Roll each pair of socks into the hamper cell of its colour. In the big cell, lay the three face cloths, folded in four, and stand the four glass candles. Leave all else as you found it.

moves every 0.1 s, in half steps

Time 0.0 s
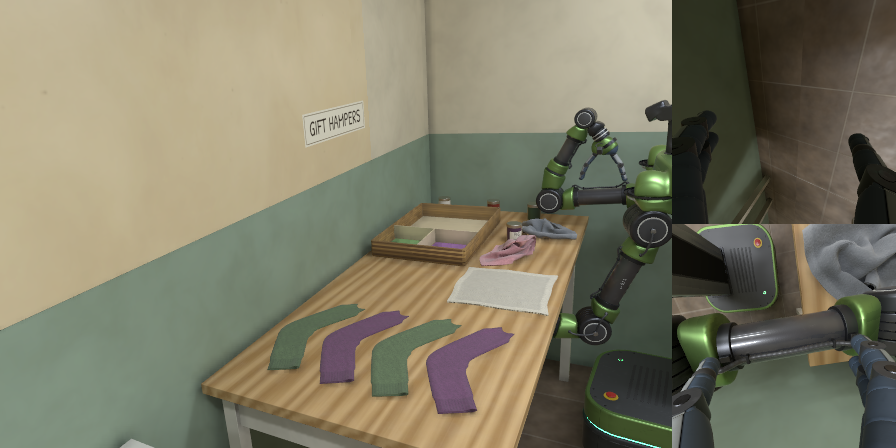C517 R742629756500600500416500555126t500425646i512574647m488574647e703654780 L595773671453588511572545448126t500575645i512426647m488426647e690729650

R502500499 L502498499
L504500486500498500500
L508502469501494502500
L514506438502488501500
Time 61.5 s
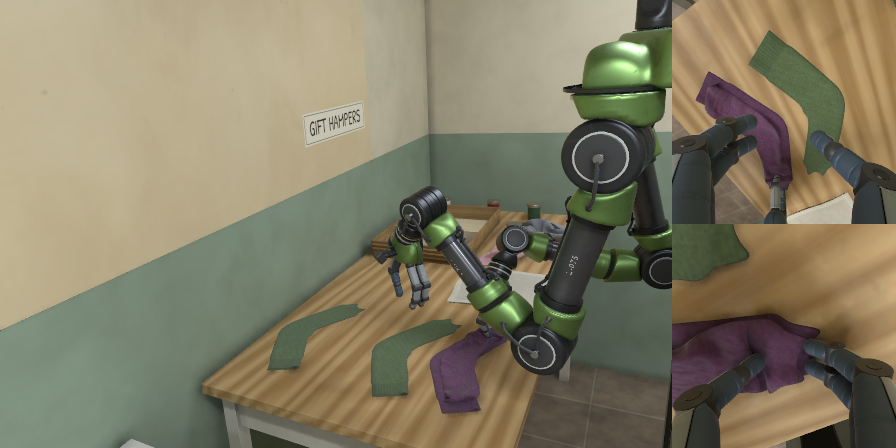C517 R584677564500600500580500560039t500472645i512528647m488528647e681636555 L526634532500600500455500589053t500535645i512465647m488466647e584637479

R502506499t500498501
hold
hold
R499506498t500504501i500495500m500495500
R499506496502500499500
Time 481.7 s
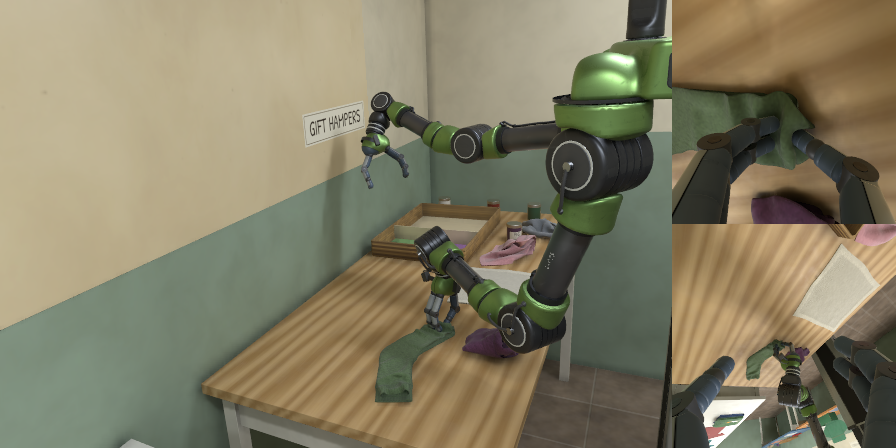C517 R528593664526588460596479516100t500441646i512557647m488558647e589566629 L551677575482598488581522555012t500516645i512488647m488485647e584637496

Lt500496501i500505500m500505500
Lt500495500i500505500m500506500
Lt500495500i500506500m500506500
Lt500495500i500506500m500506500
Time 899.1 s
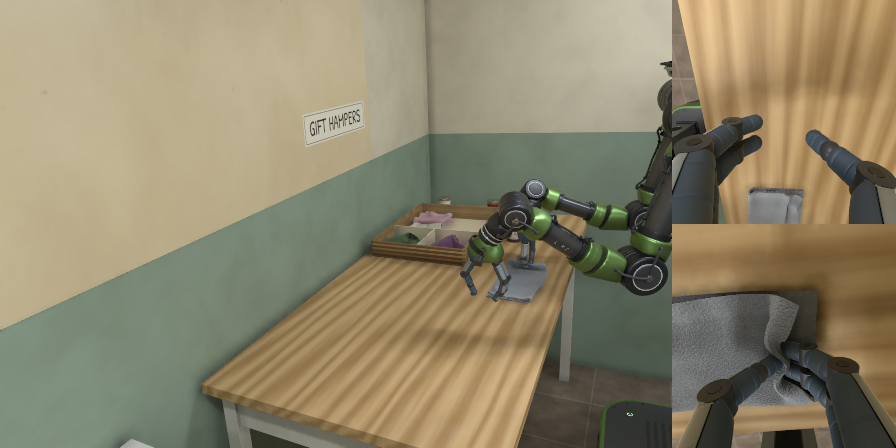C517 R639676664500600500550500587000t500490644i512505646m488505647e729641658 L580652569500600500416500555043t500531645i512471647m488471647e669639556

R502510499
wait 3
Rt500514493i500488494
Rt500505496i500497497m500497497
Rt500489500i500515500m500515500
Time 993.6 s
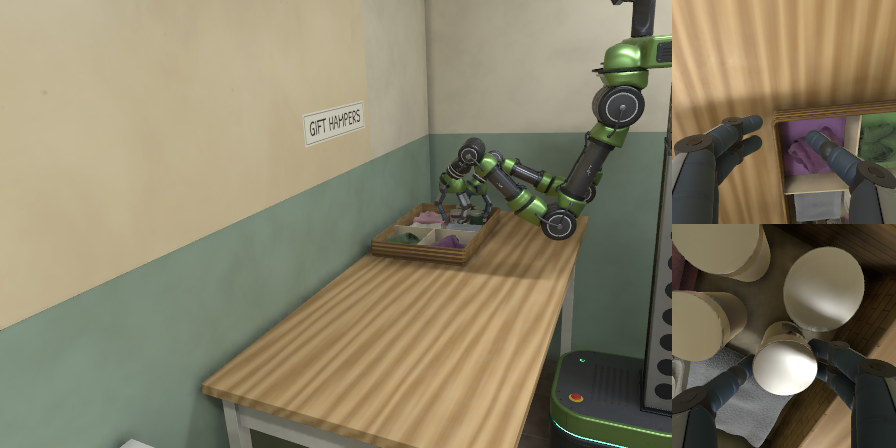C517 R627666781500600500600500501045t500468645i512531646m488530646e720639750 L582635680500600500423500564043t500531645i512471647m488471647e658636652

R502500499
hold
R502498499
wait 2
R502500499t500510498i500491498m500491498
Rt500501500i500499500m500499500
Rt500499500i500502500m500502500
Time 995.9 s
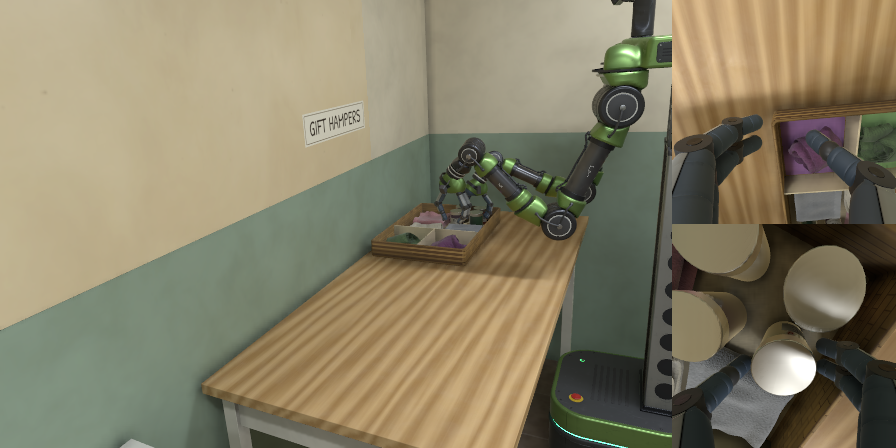C517 R627666781500600500600500501064t500459646i512540646m488540646e720639750 L582635680500600500423500564043t500531645i512471647m488471647e658636652

R502484499
R502478499
R502472499
R502466499
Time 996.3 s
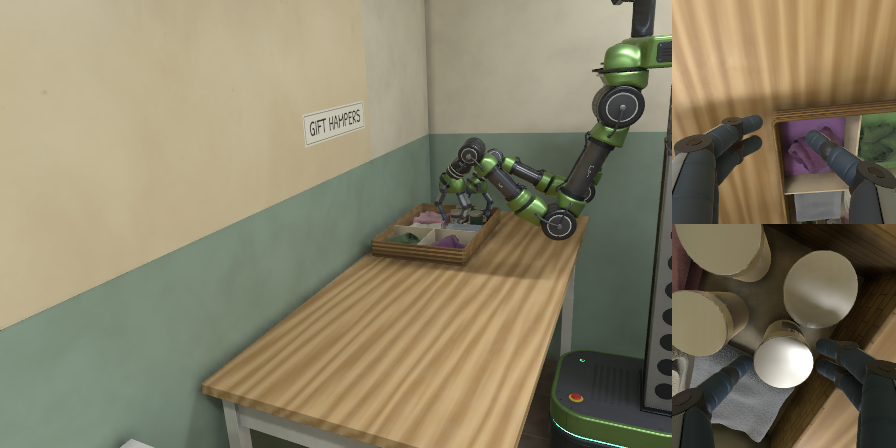C517 R627663781500600500600500501064t500459646i512540646m488540646e719639750 L582635680500600500423500564043t500531645i512471647m488471647e658636652

R502460499
R502456499
R502462499
R502474499
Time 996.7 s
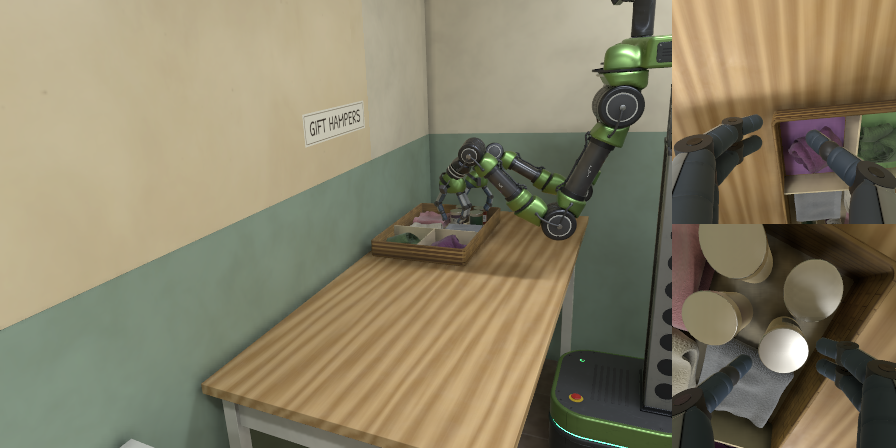C517 R627657781500600500600500501064t500459646i512540646m488540646e717638751 L582635680500600500423500564043t500531645i512471647m488471647e658636652

hold
hold
hold
hold
R508484498t500492500i500509501m500509501
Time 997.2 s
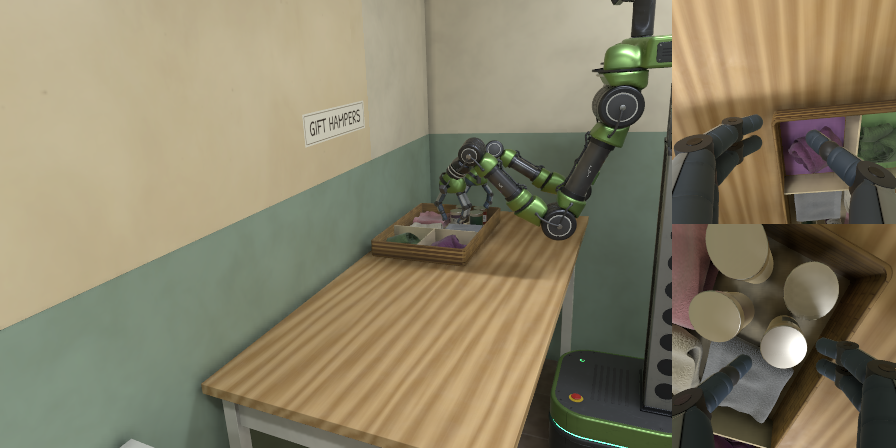C517 R627656781500600500600500501064t500459646i512540646m488540646e717638751 L582635680500600500423500564043t500531645i512471647m488471647e658636652

R515468496t500487500i500513501m500513501
R533448491
R552436485i500506499
R569434481
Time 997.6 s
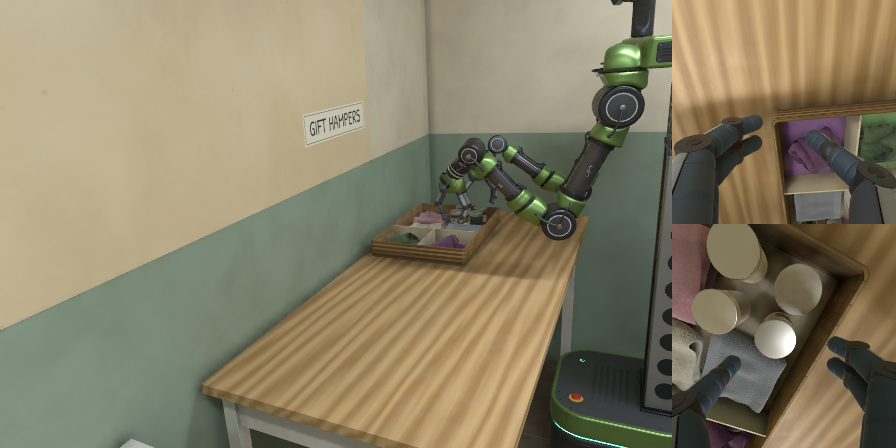C517 R631649780499600500600501501088t500447646i512552647m488552647e717638751 L582635680500600500423500564043t500531645i512471647m488471647e658636652

R579438478499502498500
R587444476i500501500
R592452474499504498500
R596462473
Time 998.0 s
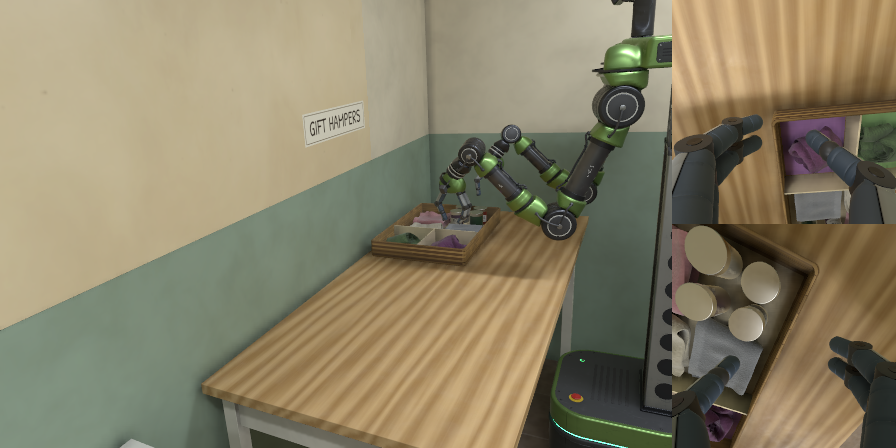C517 R644640776500600500600500500089t500446646i512553646m488552647e722640750 L582635680500600500423500564043t500531645i512471647m488471647e658636652

R600472472
R600478472500502500500
R598482472
R587486476
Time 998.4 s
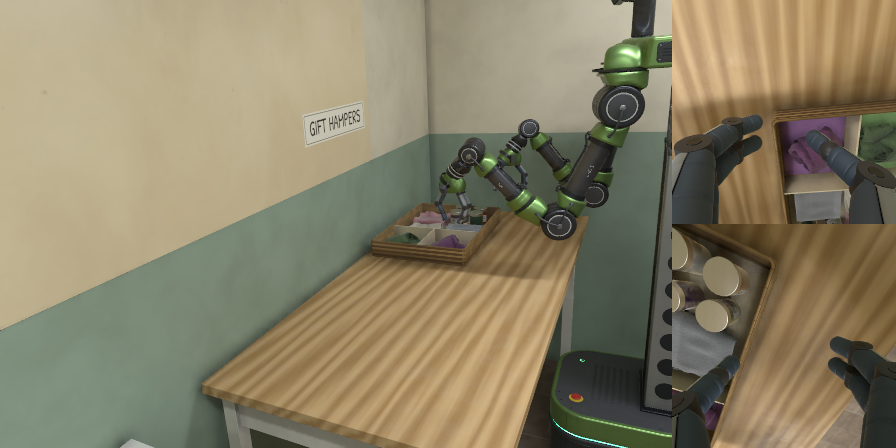C517 R659636772499600500600501499089t500446646i512553647m488552647e732642746 L582635680500600500423500564043t500531645i512471647m488471647e658636652

R569490481499502498500
R544494488
R523496494
hold
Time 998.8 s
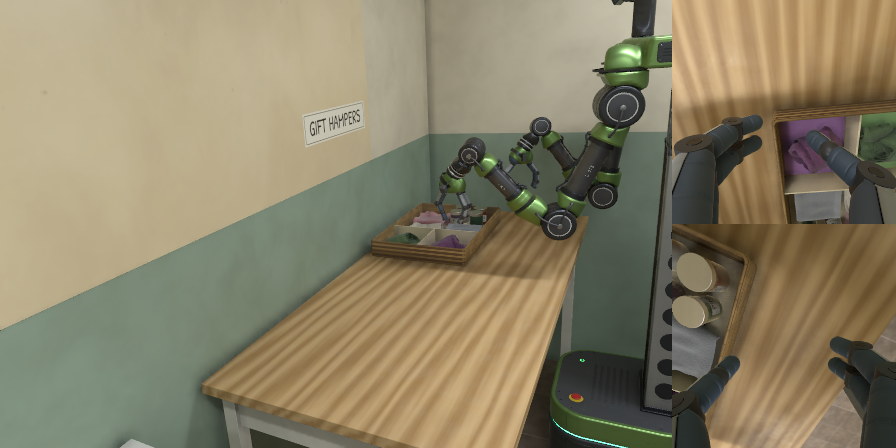C517 R668635769500600500600500498089t500446646i512553647m488552647e738643743 L582635680500600500423500564043t500531645i512471647m488471647e658636652

hold
hold
L508496492t500504500i500496500m500496500
L512494482t500512500i500488500m500487500
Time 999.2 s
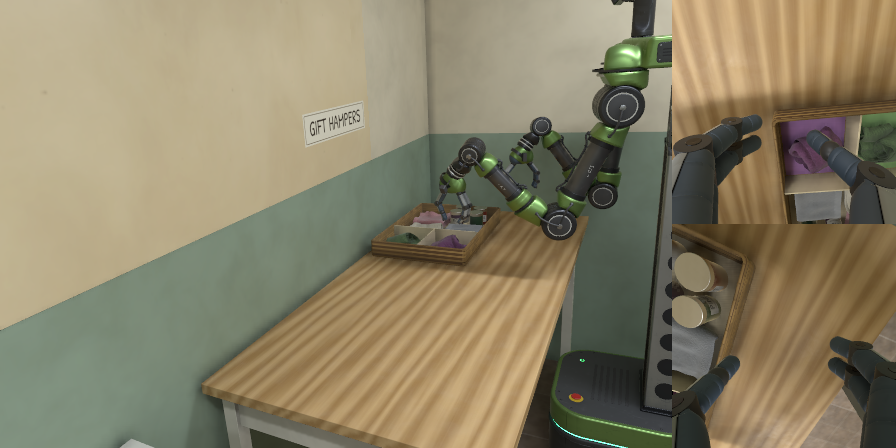C517 R668635769500600500600500498089t500446646i512553647m488552647e738643743 L583635679500600500423500564047t500533645i512469647m488469647e658636651

L519490470500502500500t500520500i500480500m500480500
L524488460500504500500m500483500
L528488453i500489499
L531488448500504500500
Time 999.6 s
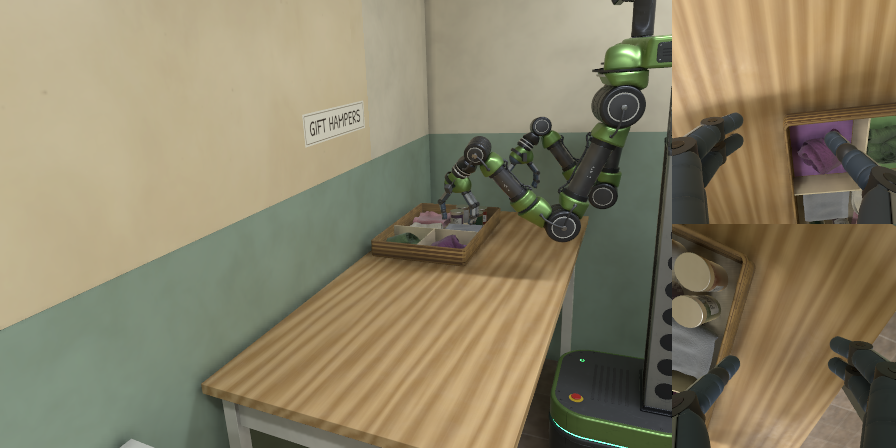C517 R668635769500600500600500498089t500446646i512553647m488552647e738643743 L586633673500600500424500565083t500551645i512451647m488451647e660637649

L531486448
L531486448500504500500
L532486450500504500500
L532486450
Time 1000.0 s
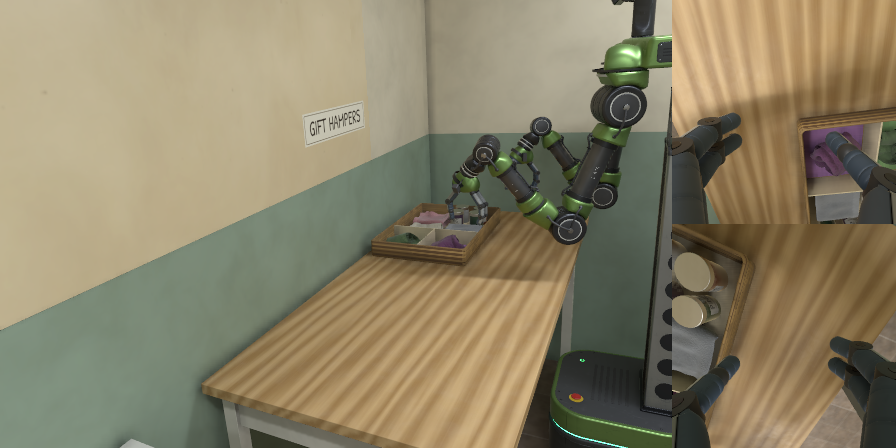C517 R668635769500600500600500498089t500446646i512553647m488552647e738643743 L591631665500600500426500567084t500551645i512449646m488450647e662638646

L530486450500504500500
L530486450
L525488456500504500500
L521490465
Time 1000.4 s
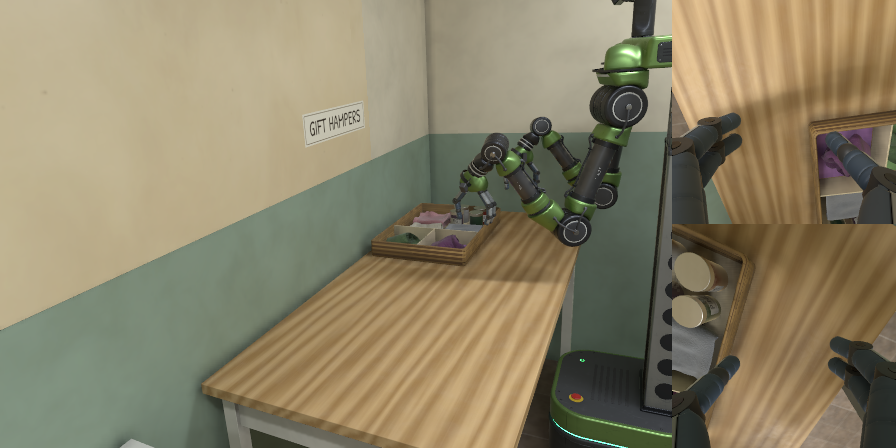C517 R668635769500600500600500498089t500446646i512553647m488552647e738643743 L595629657499600500427499568084t500551645i512449646m488450647e664638643

L514494477
hold
hold
hold
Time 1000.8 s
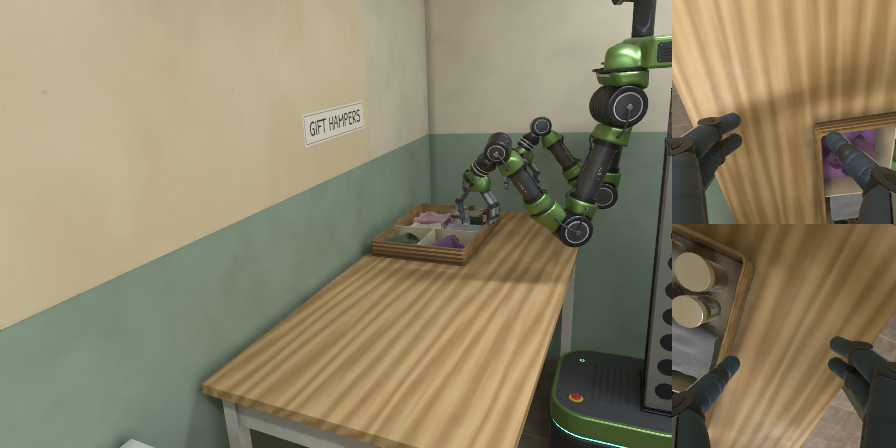C517 R668635769500600500600500498089t500446646i512553647m488552647e738643743 L596629655500600500427500569084t500551645i512449646m488450647e665639642

hold
hold
hold
hold
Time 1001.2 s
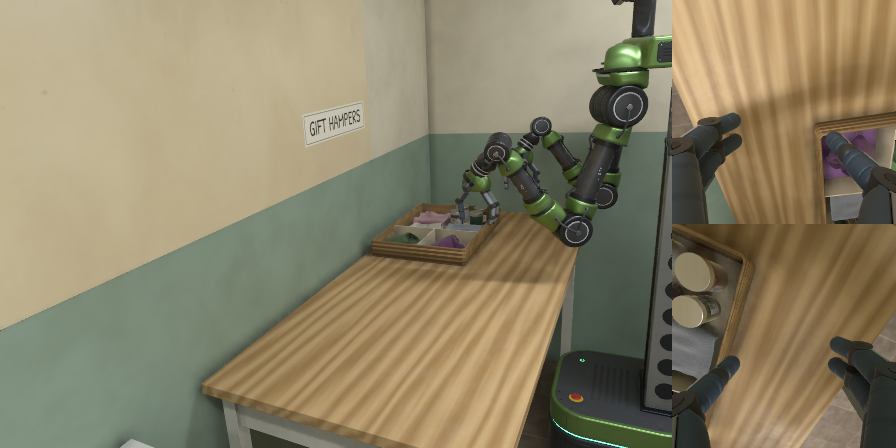C517 R668635769500600500600500498089t500446646i512553647m488552647e738643743 L596629655500600500427500569084t500551645i512449646m488450647e665639642

hold
hold
hold
hold
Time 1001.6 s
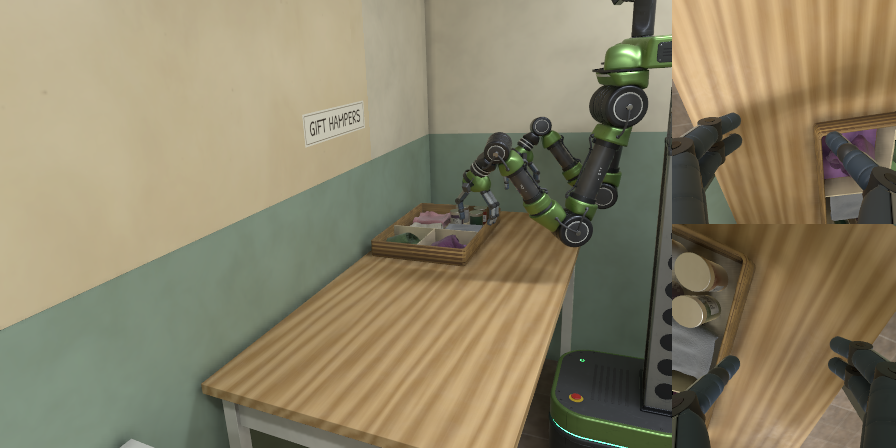C517 R668635769500600500600500498089t500446646i512553647m488552647e738643743 L596629655500600500427500569084t500551645i512449646m488450647e665639642

done
